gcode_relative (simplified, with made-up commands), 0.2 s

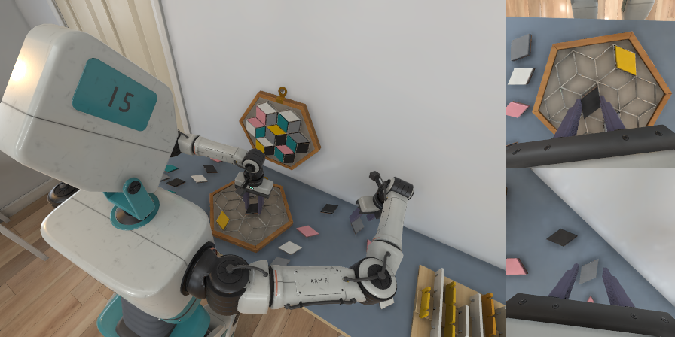R 553 -516 48, 20 12 -97, 51 -86 0, 58. L 405 -124 54, 0 0 -100, -8 100 0, 43. Base. Camera -75 -358 834, 62 31 -72, 45 -89 0

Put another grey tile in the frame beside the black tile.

T1 G91 G1 X-2.1 Y2.1 Z-10.6 A0.0 B0.0 C0.5 S57.9
T2 G91 G1 X-1.2 Y-0.2 Z-5.8 A0.4 B-0.2 C0.0 S33.3
